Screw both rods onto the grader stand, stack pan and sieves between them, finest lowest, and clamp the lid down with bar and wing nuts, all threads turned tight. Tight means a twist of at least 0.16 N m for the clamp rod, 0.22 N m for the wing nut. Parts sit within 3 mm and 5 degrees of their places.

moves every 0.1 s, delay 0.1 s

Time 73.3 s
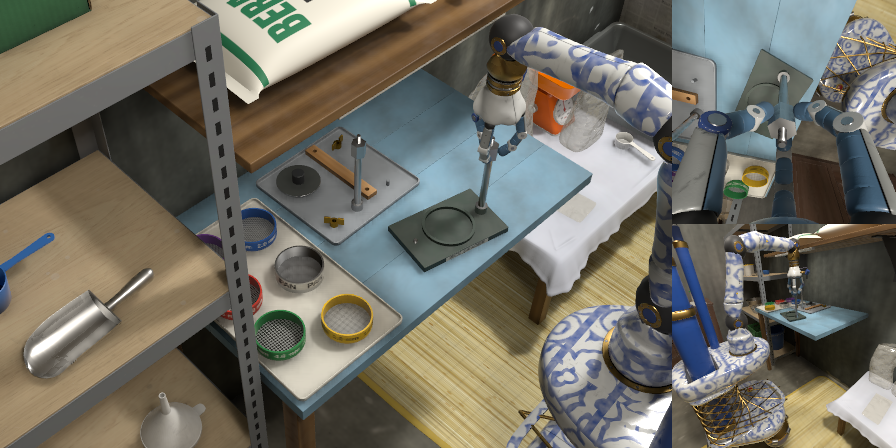C548 R568786550500600500545500411024t500480647i517509647m482511648e630724494

R502501500500540501500t500509495i489494493m512492492
R502500501500553501500t500511495i488493493m513492493
R502500501500558501500t500511495i488494494m513491493
R502500501500560501500t500512494i486493492m515489491
R503500501499560501500
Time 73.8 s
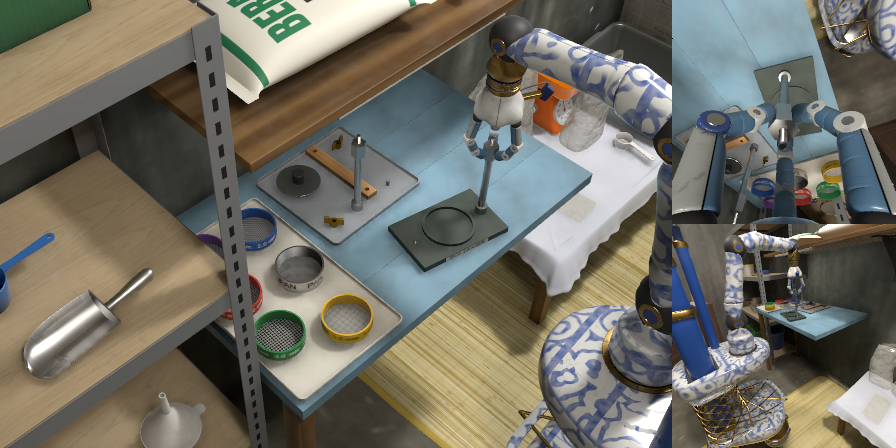C548 R568786550500600501468500405020t500482645i515508645m484511645e630724493

R502500501499560501500m514488491
R502500501499560500500t500511495
R503500501500560500500
R503500501500560501500
R503500501500560501500
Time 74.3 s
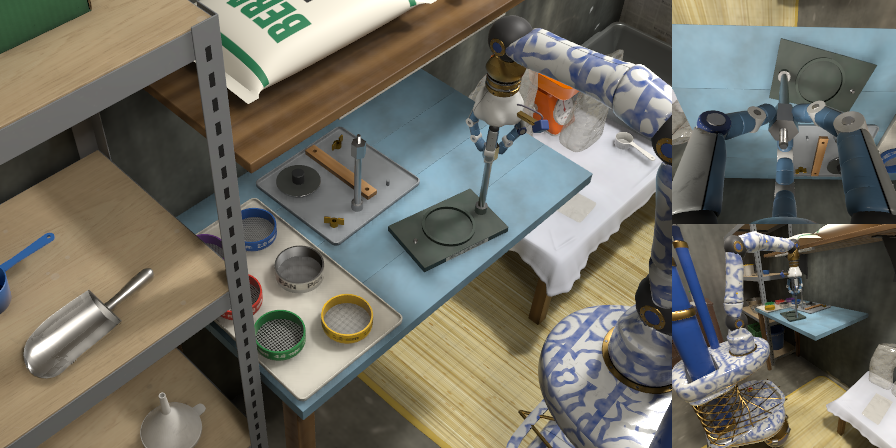C548 R568786550500600501400500496020t500482645i515509645m485511645e629724493

R503500501499560501500
R503500501499560501500
R503500501500560500500
R503500501500560500500m513487491
R503500501500560501500
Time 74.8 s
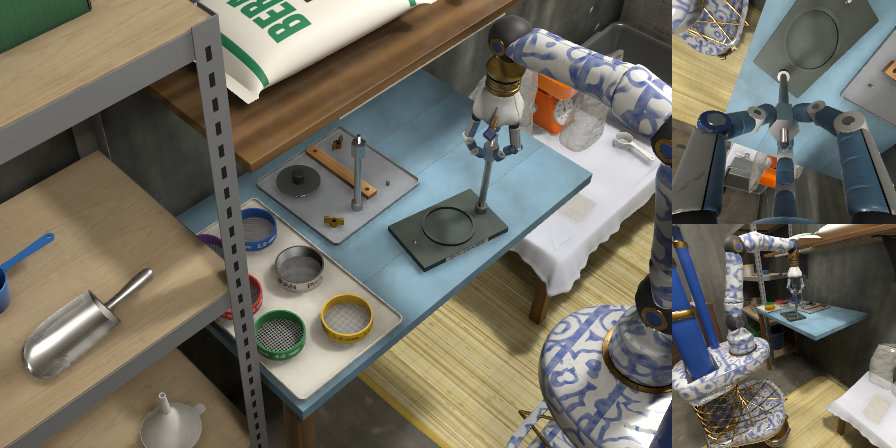C548 R568786550500600500450500586020t500482645i515508645m485510645e629724493

R503500500500560501500
R503500500499560501500
R503500500499560501500
R503500500500560500500m512487492
R503500500500560500500
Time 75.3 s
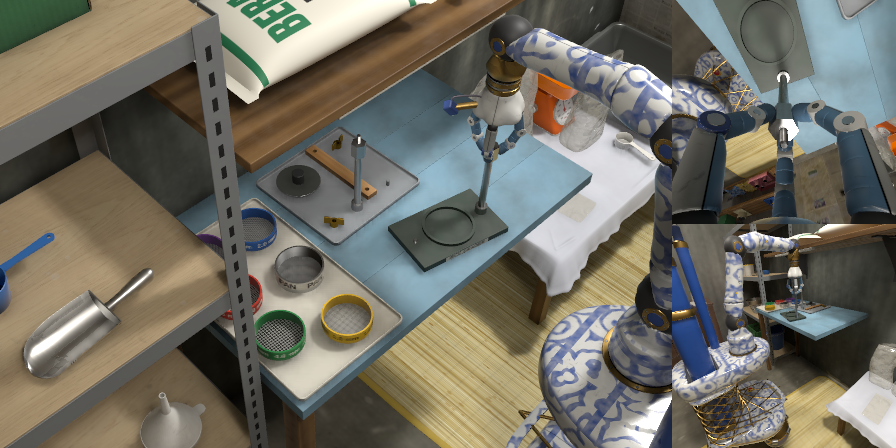C548 R568786550500600500553500585020t500482645i516508645m485510645e628724493

R503500500500560501500
R503500500500560501500i485494493m512487492
R503500500500560501500
R502500500499560500500
R502500499499559500500
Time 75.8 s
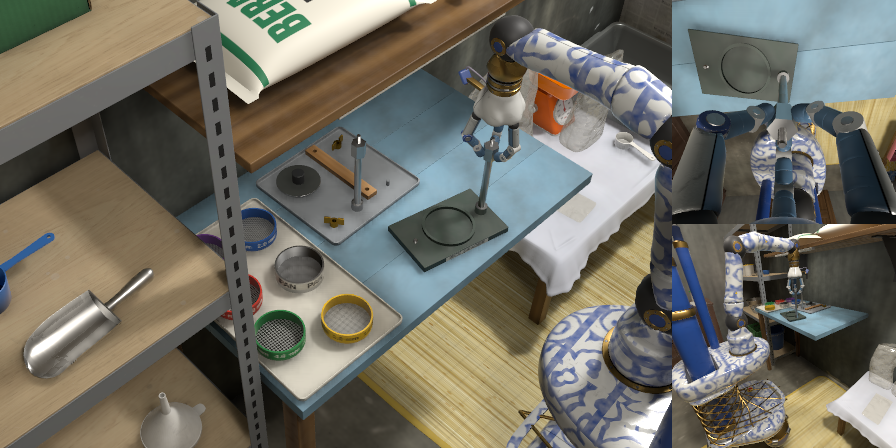C548 R568786550500600500600500492020t500481645i515508645m484509645e628724492

R502500500500556500500
R502500500500536500500
R502500500500514500500
Rt500511495i490496495m511490493
Rt500508496i493497497m508491495
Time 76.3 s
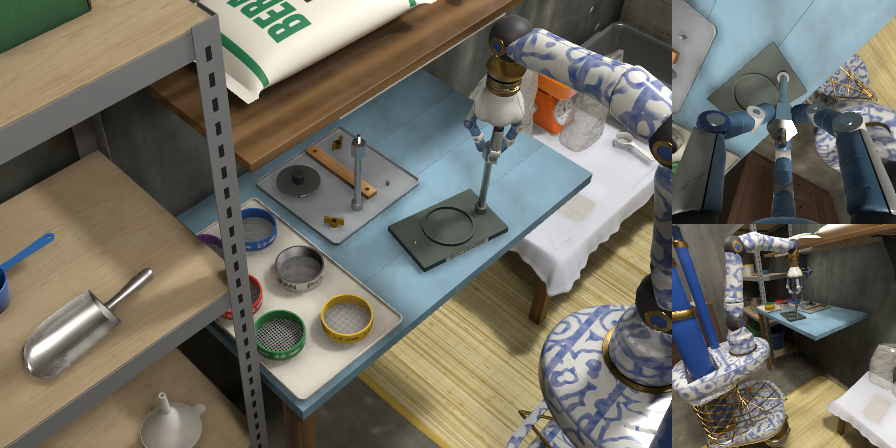C548 R568786550500600500582500442020t500481645i514508645m483508645e628724492

Rt500506497i495498497m506493496
R502500500500499500500t500502499i498499499m502498499
R502500500500497500500t500501500i500500499m500501500
R502500500500493500500t500499500i501501500m499501500
R501501500500486500500t500499500i501501500m499501500
R501501500500474500500t500498500i502501500m498501500
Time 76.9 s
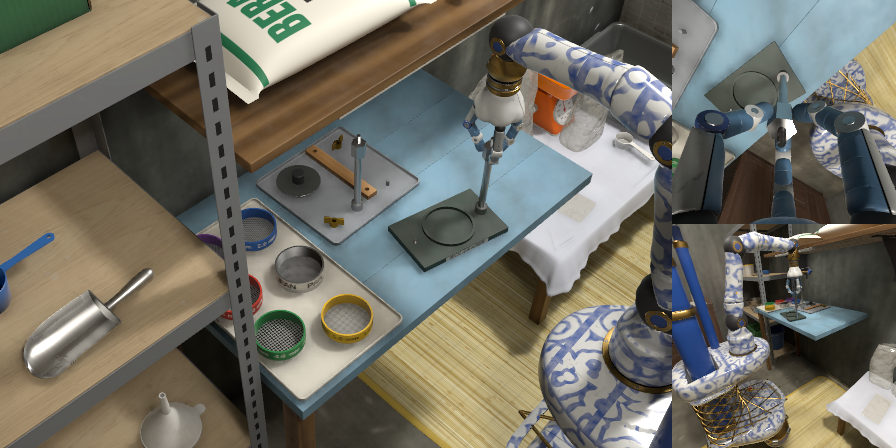C548 R568786550500600500586500449024t500479646i516509645m482509646e628724492

R502501500500462500500t500494500i506503500m495503500
R502501501500452500500t500492500i509504501m495504500
R502501500500446500500t500493500i508504501
R501500500500443500500t500498500i504502501m497503500
R502500500500442500500m498501501
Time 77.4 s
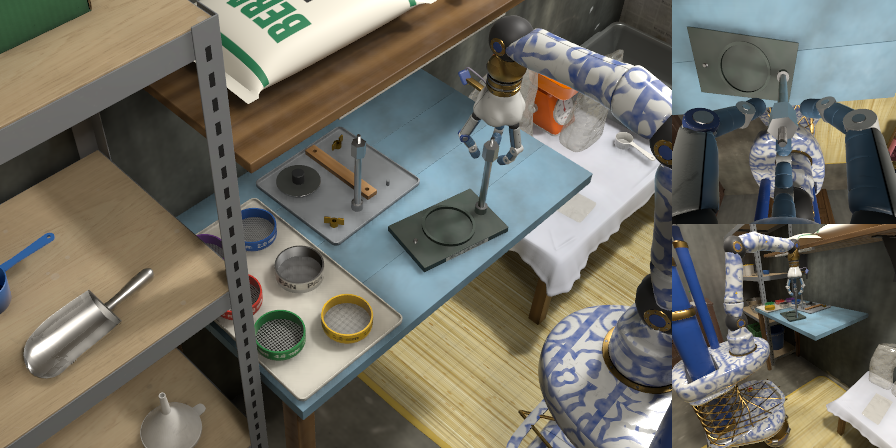C548 R568786550500600500594500535041t500470646i525514646m476514646e628724492

R502501501500442500500m499501501
R502501501500442500500
R501501500501442500500
R501501500501442500500
R502500500500442499500
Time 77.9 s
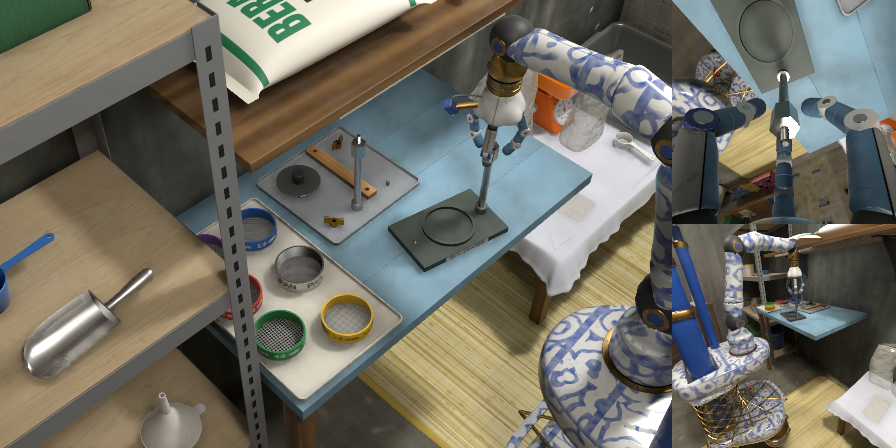C548 R568786550499600501516500599042t500471646i525514646m475515647e629724492

R502500501500442499500
R502501501500442500500
R502501500500442500500
R502501500501443499500
R501501500501443499500
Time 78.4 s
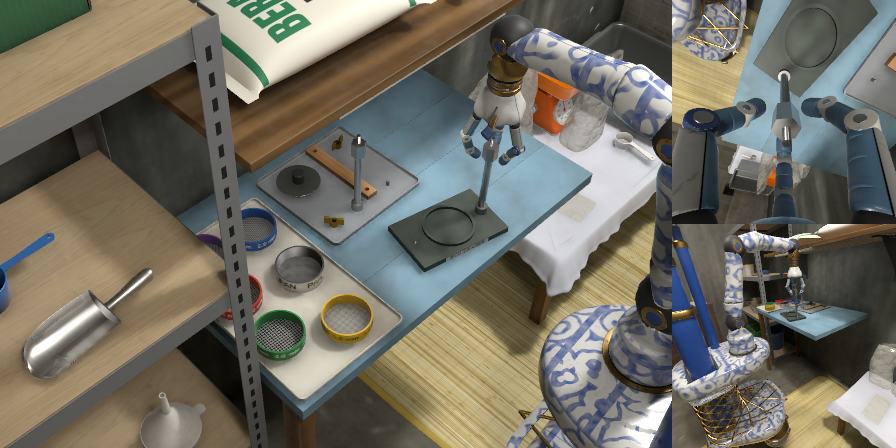C548 R568786550500600500423500563042t500471646i525514646m475515647e629724493

R501501500500442499500
R502501501500442500500
R502500501500442500500
R502500500500443499500
R501501500501442499500
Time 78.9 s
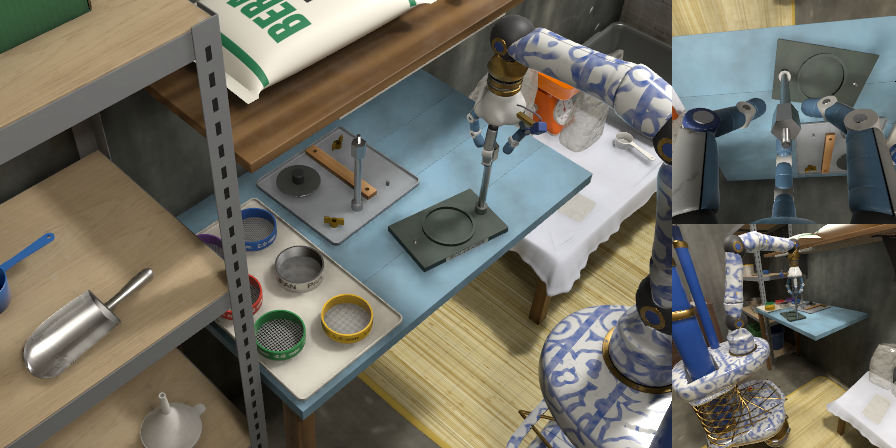C548 R568786550500600500407500464042t500471646i525514646m475515647e629724493

R502501500500442500500
R502501500500442500500
R502501501500442500500
R501501500501443500500
R502500500501442499500
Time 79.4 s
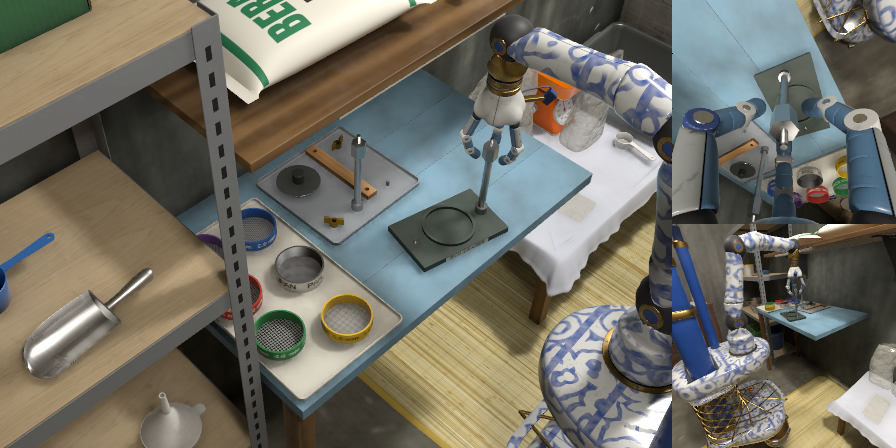C548 R568786550500600500485500401042t500471646i525514646m475515647e630724494

R502500500501442499500
R501501500500446500500
R502501500500465500500
hold
hold
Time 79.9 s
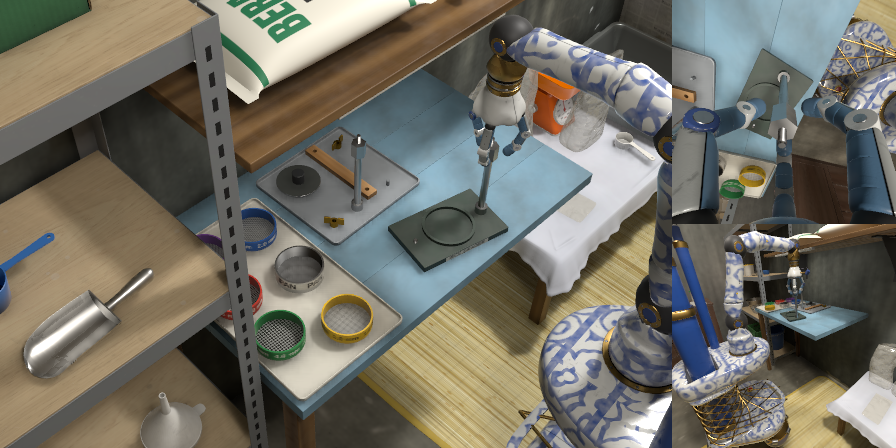C548 R568786550500600500555500416042t500471646i525514646m475515647e630724494

hold
Rt500502501i498499501m503498500
R502501501500501500500t500507501i493496501m508496500
R502501501500503500500t500511500i490494500m511494500
R502501500500506500500t500513500i489494500m511494500
R501501500500514501500t500504499i495498498m504497498
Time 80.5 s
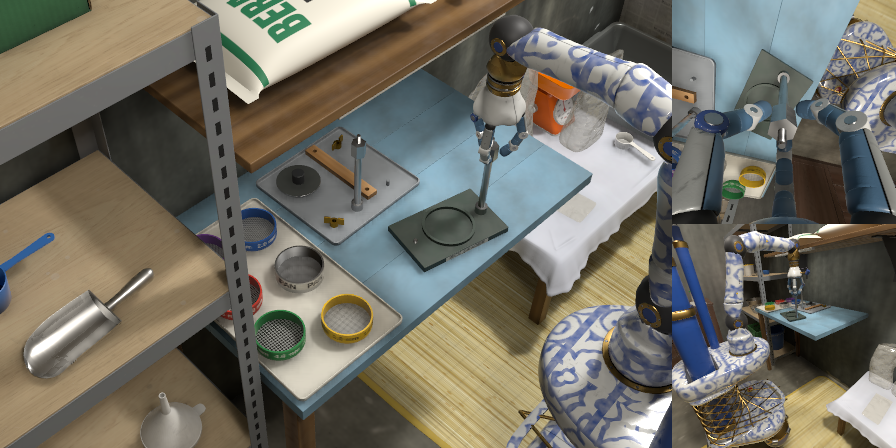C548 R568786550500600500551500414024t500480647i516509647m483511648e630724494

R502501500500525501500t500506497i493496496m508494495
R502501500499540500500t500510494i488493492m513491491
R502501500499553500500t500511494i488493493
R502500501500559501500t500512494i487493492m515490491
R502500500500560501500t500513494i485492491m516489490
